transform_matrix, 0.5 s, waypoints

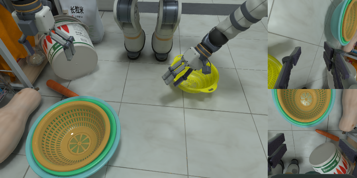R 496 -275 356, 0 0 -100, 0 -100 0, 120. L 392 126 172, 28 -59 -76, 31 -69 65, 56. Camera 912 48 712, -64 -10 -76, -13 99 -3
right matrix: 1.000 -0.002 0.000 0.496 -0.002 -1.000 0.004 -0.275 0.000 -0.004 -1.000 0.356; gripper: 0.120
left matrix: 0.908 0.314 0.276 0.392 0.418 -0.688 -0.593 0.126 0.004 0.654 -0.756 0.172; gripper: 0.056

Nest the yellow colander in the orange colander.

right matrix: 1.000 -0.002 0.000 0.496 -0.002 -1.000 0.003 -0.275 0.000 -0.003 -1.000 0.356
left matrix: 0.970 0.186 0.155 0.291 0.242 -0.729 -0.641 0.299 -0.006 0.659 -0.752 0.169
